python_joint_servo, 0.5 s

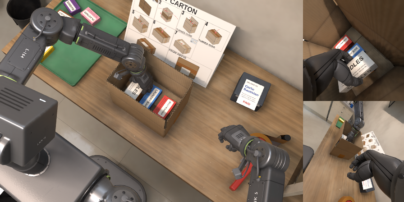R joints 57 90 -54 111 -62 67 131, 414 -346 273, 0 1 -100, 42 91 0, 12, tips 13 27 104, 18 52 105, 3 52 105, -10 52 102, -23 54 92. L joints 86 23 -113 89 93 -54 -26, 478 51 76, 0 41 -91, 1 91 41, 49, tips 12 -9 105, 17 -71 105, 3 -71 105, -10 -70 102, -23 -73 92. Torso joints 773. Base. Camera 108 -283 1182, 30 21 -93, 58 -82 0
right.servo_j([1.001, 1.568, -0.943, 1.939, -1.079, 1.166, 2.294])
right.gripper.move(0.012)
right.move_thumb(0.013, 0.027, 0.104)
right.move_index(0.018, 0.052, 0.105)
right.move_middle(0.003, 0.052, 0.105)
right.move_ring(-0.010, 0.052, 0.102)
right.move_little(-0.023, 0.054, 0.092)
left.servo_j([1.499, 0.393, -1.971, 1.549, 1.617, -0.936, -0.457])
left.gripper.move(0.049)
left.move_thumb(0.012, -0.009, 0.105)
left.move_index(0.017, -0.071, 0.105)
left.move_middle(0.003, -0.071, 0.105)
left.move_ring(-0.010, -0.070, 0.102)
left.move_little(-0.023, -0.073, 0.092)
torso.move(0.773)
base.move(0.000, 0.000, 0.000)

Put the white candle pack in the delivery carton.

right.servo_j([1.001, 1.567, -0.943, 1.938, -1.079, 1.166, 2.293])
right.move_index(0.018, 0.052, 0.106)
left.servo_j([1.493, 0.393, -1.973, 1.548, 1.610, -0.929, -0.456])
left.gripper.move(0.057)
left.move_thumb(0.012, -0.003, 0.105)
left.move_index(0.017, -0.076, 0.105)
left.move_middle(0.003, -0.075, 0.105)
left.move_ring(-0.010, -0.076, 0.102)
left.move_little(-0.023, -0.075, 0.091)
